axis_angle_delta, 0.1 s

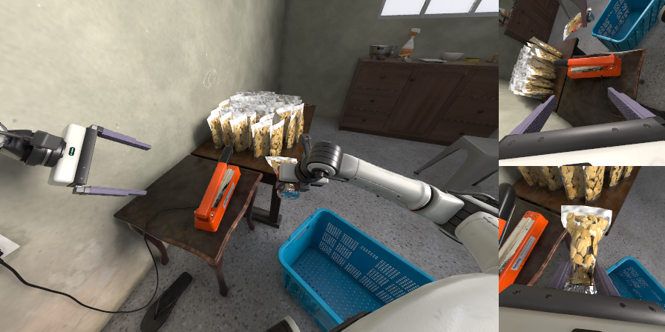R 492 -323 574, 53 -11 -84, -40 -91 -13, 49. L 613 104 698, 27 -68 -68, -79 24 -56, 128. Head -23 38. Camera 150 -34 999, 73 -31 -61, -39 -92 0

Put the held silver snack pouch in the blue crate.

right position: -3.6 -2.2 -3.6; rotation: 0.36 0.61 -0.70 5.7; gripper: 4.7
left position: 0.0 0.0 0.0; rotation: 0.50 -0.84 0.23 0.1
